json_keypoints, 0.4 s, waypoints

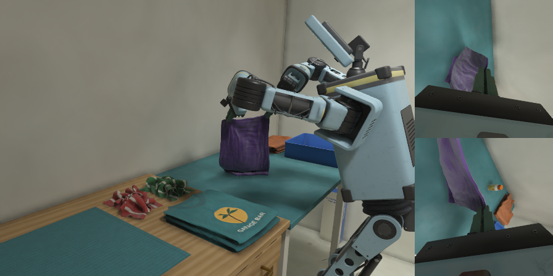R 467 -29 1123, 59 -31 -75, 66 -35 67, 3. L 560 167 1121, 59 -30 -75, 67 -34 66, 3. Base. Camera -267 1374 1381, 60 -76 -24, -78 -62 2
{"right": {"points": [396.3, 8.9, 1212.3, 459.3, -24.8, 1115.2, 474.4, -32.9, 1130.4]}, "left": {"points": [489.3, 203.1, 1210.9, 567.9, 163.5, 1128.6, 552.6, 171.4, 1113.3]}, "base": [0.0, 0.0, 0.000]}

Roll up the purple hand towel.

{"right": {"points": [422.0, -25.1, 1260.5, 502.9, -51.5, 1175.2, 515.6, -56.2, 1191.3]}, "left": {"points": [486.3, 180.5, 1258.8, 581.0, 151.7, 1189.9, 567.1, 156.7, 1172.5]}}
